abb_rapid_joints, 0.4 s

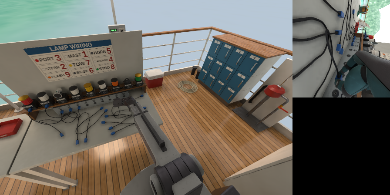R joints 2 74 115 62 -38 -143, 782 74 56, 78 -9 -61, 11 99 -1, 0, tips 15 36 121, 16 60 122, 7 33 70, -8 29 64, -17 31 57. Torso joints 674. Base. Camera 27 135 836, 64 -31 -71, -44 -90 0
MoveAbsJ [2.0,74.2,114.9,62.0,-38.4,-142.8], vmax, fine, tool0;
g_MoveTo 0.0;
Set_thumb [15.4,36.4,121.2];
Set_index [16.0,60.4,121.9];
Set_middle [7.1,32.7,69.9];
Set_ring [-7.7,28.9,64.5];
Set_little [-16.9,31.1,56.7];
Set_torso [673.5];
Set_base [0.0,0.0,0.0];

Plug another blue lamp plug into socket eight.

MoveAbsJ [2.6,74.3,124.7,62.1,-40.0,-143.3], vmax, fine, tool0;
Set_thumb [22.6,73.5,99.1];
Set_index [24.0,23.2,102.9];
Set_middle [7.1,32.3,70.6];
Set_ring [-8.0,28.3,63.5];
Set_little [-16.4,31.1,57.4];
Set_base [0.0,-0.1,0.0];
